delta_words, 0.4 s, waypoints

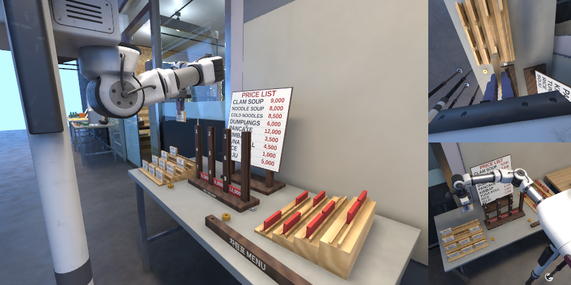R -178 37 1076, 0 100 2, 79 -1 61, 9. Base. Camera 391, 0 18 98, 100 1 0

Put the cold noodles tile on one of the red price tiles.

R right 108 up 67 near 113 cw 1 close 9 B500500500
